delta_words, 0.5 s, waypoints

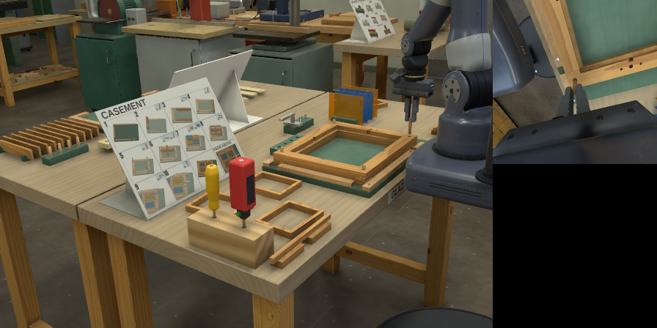R 484 523 1619, 0 100 0, -79 0 61, 8. Base. Camera 642, -2 38 93, 100 4 0

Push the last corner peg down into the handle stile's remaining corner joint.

R left 1 down 8 tipaway 0 close 8 B500500500
